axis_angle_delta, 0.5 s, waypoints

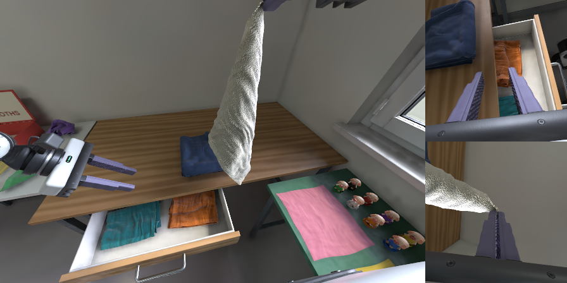R 465 -188 1389, 93 1 -38, 38 0 93, 2. L 443 179 994, 11 -63 -77, -99 -4 -11, 44. Base. Head -12 42. Camera 152 -17 1369, 73 -15 -67, -21 -98 0

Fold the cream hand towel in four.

right position: 0.0 0.0 0.0; rotation: -0.45 0.89 0.07 0.4; gripper: 0.1
left position: 0.0 0.0 0.0
base: 0.0 0.0 0.0
head: 0.1 -0.1
